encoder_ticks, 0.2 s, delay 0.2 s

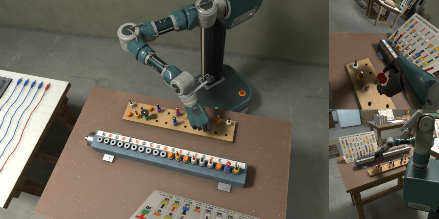R joints 81 104 -83 119 80 -50 33, 427 -412 882, 3 16 -99, 98 -18 0, 25, tips 15 19 124, 15 74 126, 6 43 74, -10 40 66, -21 39 59. Torso joints 576. Base. Camera 808 -673 1874, -47 13 -87, 49 86 -13
2970,3226,1101,3399,2958,1474,2424,25,15,19,124,15,74,126,6,43,74,-10,40,66,-21,39,59,576,0,0,2048

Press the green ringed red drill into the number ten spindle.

2968,3224,1098,3397,2956,1478,2425,4,15,26,124,15,64,125,6,43,74,-10,40,66,-22,39,58,576,0,0,2048
